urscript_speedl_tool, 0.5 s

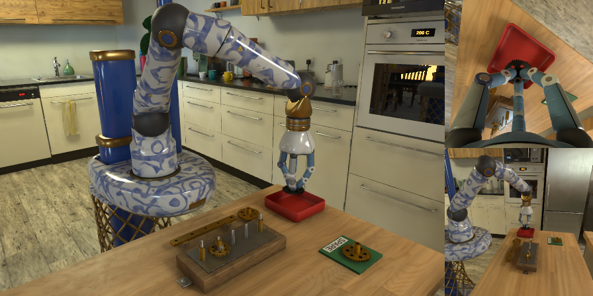R 182 362 791, -1 100 0, 61 0 -79, 9, tips 0 -14 146, 9 5 147, -12 6 146. Base. Camera 1288, -1 31 95, 100 2 0

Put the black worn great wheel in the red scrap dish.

speedl(in_tool([0.004, -0.001, 0.017, 0.00, 0.00, 0.00]), a=5)
rq_move(255)
set_thumb([0.000, 0.000, 0.000])
set_index([0.000, 0.000, 0.000])
set_middle([0.000, 0.000, 0.000])
set_base([0.000, 0.000, 0.000])
